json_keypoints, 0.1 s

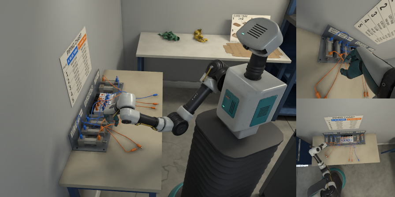R 541 -284 1033, -8 -8 -99, 59 -80 2, 14, tips 15 26 124, 15 67 125, 7 44 74, -10 40 66, -21 38 59. Base. Camera 704 572 1864, -31 -73 -61, -93 38 2
{"arm": {"points": [550.6, -274.4, 1152.6, 531.1, -270.7, 1033.1, 551.2, -297.7, 1033.7], "thumb": [15.0, 26.4, 124.4], "index": [15.5, 66.7, 125.0], "middle": [6.5, 43.6, 74.1], "ring": [-9.6, 39.8, 65.8], "little": [-21.2, 38.5, 59.5]}, "base": [0.0, 0.0, 0.000]}

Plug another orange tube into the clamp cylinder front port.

{"arm": {"points": [551.0, -275.0, 1152.4, 531.4, -271.2, 1032.9, 551.3, -298.0, 1033.4], "thumb": [15.1, 26.6, 124.4], "index": [15.4, 66.9, 124.9], "middle": [6.5, 43.5, 74.1], "ring": [-9.7, 40.1, 65.4], "little": [-20.7, 38.6, 58.9]}, "base": [5.4, 38.7, 0.026]}
